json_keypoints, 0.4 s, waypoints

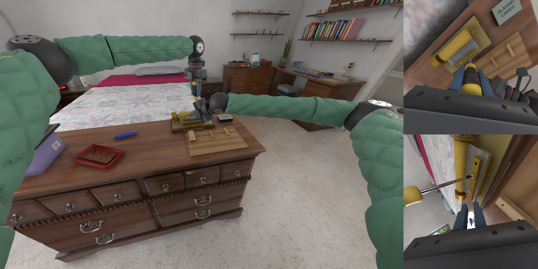R 804 -23 113, 60 56 -58, -42 -39 -82, 14. L 862 -49 217, 0 0 -100, -69 -72 0, 29. Base. Head -6 35. Camera 144 -10 461, 81 -8 -58, -10 -100 0
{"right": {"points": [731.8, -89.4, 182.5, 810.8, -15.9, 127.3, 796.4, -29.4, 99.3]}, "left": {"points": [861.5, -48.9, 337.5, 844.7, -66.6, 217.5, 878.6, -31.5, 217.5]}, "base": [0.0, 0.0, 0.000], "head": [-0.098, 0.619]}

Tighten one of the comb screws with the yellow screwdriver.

{"right": {"points": [731.8, -89.3, 182.5, 810.8, -15.8, 127.3, 796.4, -29.3, 99.3]}, "left": {"points": [863.1, -50.8, 337.4, 863.8, -60.6, 217.3, 861.9, -40.7, 217.4]}}
